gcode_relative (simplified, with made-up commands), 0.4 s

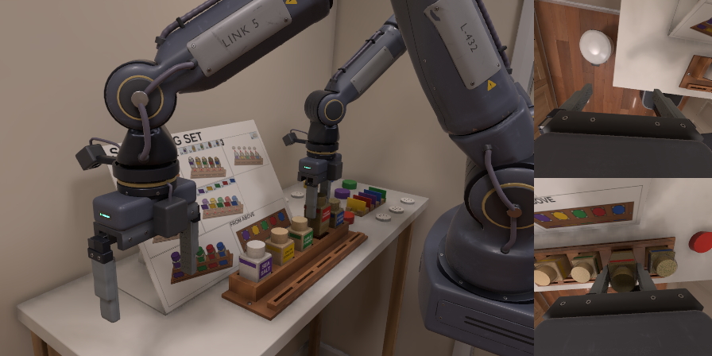R 415 27 97, 0 0 -100, -5 -100 0, 45. L 398 515 157, 0 0 -100, 0 -100 0, 110. Base. Camera 59 808 427, 51 -81 -29, -84 -54 3

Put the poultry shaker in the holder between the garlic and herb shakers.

T1 G91 G1 X0.0 Y-0.2 Z-9.5 A0.0 B0.0 C0.0 S35.3
